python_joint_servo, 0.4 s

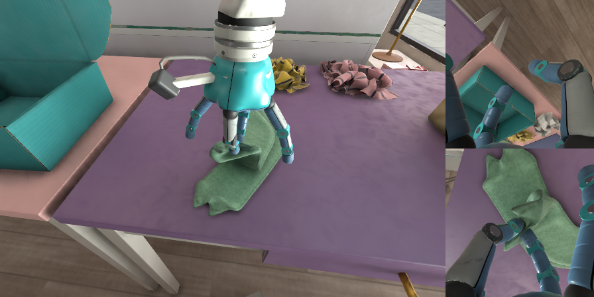R joints 67 39 -78 114 75 -82 126, 345 -108 886, -6 3 -100, 78 -62 -6, 0, tips 0 -4 124, 75 0 122, 0 9 123, -76 0 122. L joints 68 77 -38 144 111 -101 65, 267 266 1102, 1 1 -100, -94 33 -1, 30, tips 0 22 123, 95 0 110, 0 -21 123, -93 0 111. Torso joints 490. Base. Head -18 45. Camera 154 -25 1086, 67 -22 -71, -31 -95 0
right.servo_j([1.177, 0.689, -1.358, 1.993, 1.315, -1.437, 2.200])
right.gripper.move(0.000)
right.move_thumb(0.000, -0.004, 0.124)
right.move_index(0.075, 0.000, 0.122)
right.move_middle(0.000, 0.009, 0.123)
right.move_ring(-0.076, 0.000, 0.122)
left.servo_j([1.181, 1.348, -0.664, 2.511, 1.937, -1.761, 1.134])
left.gripper.move(0.030)
left.move_thumb(0.000, 0.022, 0.123)
left.move_index(0.095, 0.000, 0.110)
left.move_middle(0.000, -0.021, 0.123)
left.move_ring(-0.093, 0.000, 0.111)
torso.move(0.490)
base.move(0.000, 0.000, 0.000)
head.move(-0.314, 0.786)

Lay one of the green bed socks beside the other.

right.servo_j([1.183, 0.764, -1.309, 1.950, 1.435, -1.434, 2.021])
right.move_thumb(0.000, 0.022, 0.104)
right.move_index(0.076, 0.000, 0.122)
right.move_middle(0.000, -0.026, 0.095)
right.move_ring(-0.076, 0.000, 0.121)
left.servo_j([1.182, 1.347, -0.664, 2.511, 1.937, -1.761, 1.136])
left.move_index(0.097, 0.000, 0.108)
left.move_ring(-0.096, 0.000, 0.108)
head.move(-0.315, 0.784)
